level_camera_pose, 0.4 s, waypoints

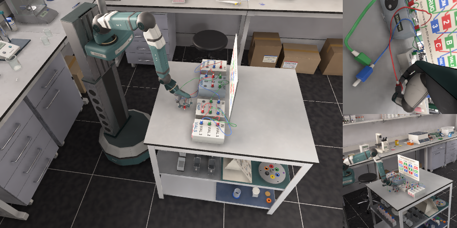R 34 1158 1030, 3 88 -48, 100 -3 1, 1, tips 18 34 106, 19 57 107, 6 44 64. Base. Camera 1173, -4 76 65, 100 5 0
R508789508503588452600497501001t500500500i500500500m500500500 B500500500

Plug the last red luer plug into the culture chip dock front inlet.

R512774509514596475591478465000t501507496i501493497
